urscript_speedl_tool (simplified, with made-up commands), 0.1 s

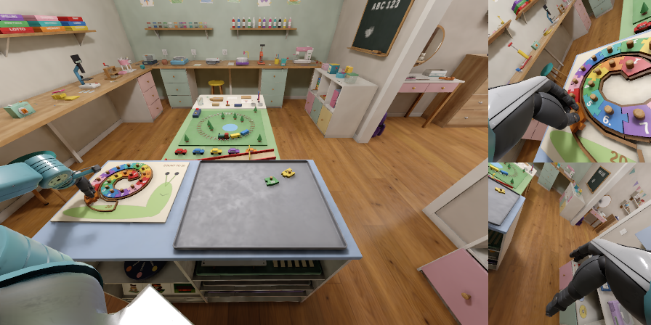R 521 175 -140, 0 100 0, 49 0 87, 96, tips 15 -12 123, 21 106 124, 4 106 125. L -581 489 390, 1 100 1, 75 0 -66, 4, tips 15 -36 124, 24 -55 126, 6 -56 125. Base. Head 29 41. Camera 527, 0 65 76, 100 0 0

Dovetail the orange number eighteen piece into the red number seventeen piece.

right: speedl(in_tool([0.000, 0.000, 0.000, 0.00, 0.00, 0.00]), a=5)
right: rq_move(0)
right: set_thumb([0.000, 0.000, 0.000])
right: set_index([0.000, 0.000, 0.000])
right: set_middle([0.000, 0.000, 0.000])
left: speedl(in_tool([0.001, 0.003, 0.010, 0.03, -0.06, 0.01]), a=5)
left: rq_move(255)
left: set_thumb([0.000, 0.000, 0.000])
left: set_index([0.000, 0.000, 0.000])
left: set_middle([0.000, 0.000, 0.000])
set_base([0.000, 0.000, 0.00])
set_head([0.00, 0.00])
